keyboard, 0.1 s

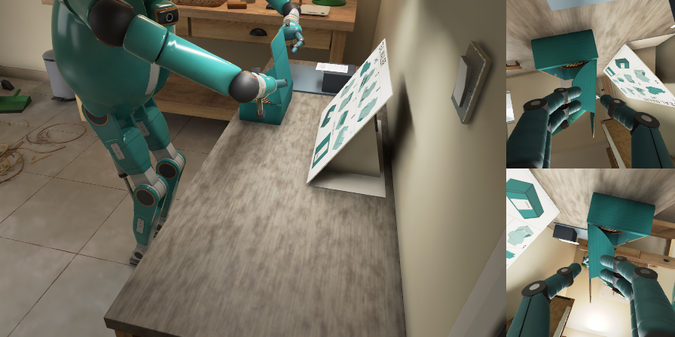R 58 428 1042, 31 34 89, -94 26 22, 27, tips 0 -23 146, 12 21 147, -12 21 146. L 133 434 1373, -11 37 -92, 94 -26 -22, 27, tips 0 23 146, 12 -22 147, -12 -21 146. Base. Camera 1383, 1 57 82, 100 -2 0

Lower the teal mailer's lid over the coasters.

R> d1 w4 x6 thumb 0 5 0 index 0 -5 0 middle 0 -4 0 L> s7 x1
